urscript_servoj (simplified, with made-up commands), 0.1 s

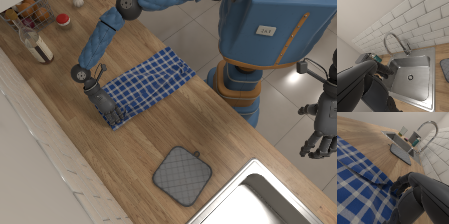R joints 59 78 -86 49 151 -63 -100, 399 -641 19, 4 4 -100, 71 70 6, 74, tips 16 -2 123, 27 89 124, 6 89 124, -16 90 121. L joints 102 5 -71 78 59 -98 66, 563 -27 365, 1 0 -100, -100 0 -1, 96, tips 17 13 122, 29 -105 124, 6 -107 125, -18 -107 121. Torso joints 449. Camera 784 -379 990, -38 -2 -92, -6 100 0
right: servoj([1.0248, 1.3675, -1.5061, 0.8523, 2.6319, -1.0942, -1.7407])
right: rq_move(58)
right: set_thumb([0.016, -0.002, 0.123])
right: set_index([0.027, 0.089, 0.124])
right: set_middle([0.006, 0.089, 0.124])
right: set_ring([-0.016, 0.090, 0.121])
left: servoj([1.7885, 0.0911, -1.2461, 1.3538, 1.0376, -1.7044, 1.1440])
left: rq_move(0)
left: set_thumb([0.017, 0.013, 0.122])
left: set_index([0.029, -0.105, 0.124])
left: set_middle([0.006, -0.107, 0.125])
left: set_ring([-0.018, -0.107, 0.121])
set_torso([0.449])

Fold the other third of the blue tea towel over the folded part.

right: servoj([1.0159, 1.3602, -1.5042, 0.8450, 2.6446, -1.0938, -1.7504])
right: rq_move(32)
right: set_thumb([0.016, -0.008, 0.123])
right: set_index([0.027, 0.094, 0.124])
right: set_middle([0.006, 0.094, 0.124])
right: set_ring([-0.016, 0.094, 0.121])
left: servoj([1.7894, 0.0900, -1.2461, 1.3520, 1.0377, -1.7044, 1.1434])
left: set_index([0.029, -0.107, 0.124])
